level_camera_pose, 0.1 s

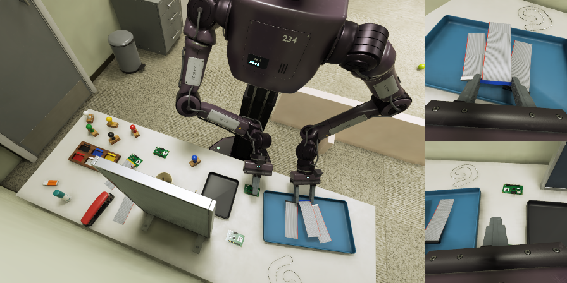R 194 869 271, -9 57 -81, -99 0 10, 0. L 412 919 251, 3 63 -78, -100 1 -4, 54. Base. Camera 1741, 2 87 50, 100 -2 0
R548717318491557419401500510000 L603730313503563422400501496054 B500500500

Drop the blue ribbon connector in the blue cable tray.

L603730313503563422400501496072
